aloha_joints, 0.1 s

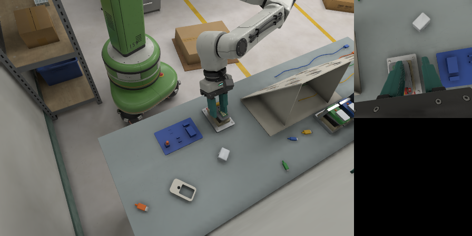R joints -28 89 90 117 -60 -82 105, 769 -217 899, 48 -14 -86, -28 -96 0, 33. Torso joints 327. Camera 926 -625 1499, -33 40 -85, 70 71 7
[-0.496, 1.553, 1.569, 2.050, -1.049, -1.431, 1.833, 0.35, 0.327]

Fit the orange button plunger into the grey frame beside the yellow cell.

[-0.360, 1.538, 1.577, 2.047, -0.954, -1.486, 1.710, 0.28, 0.326]
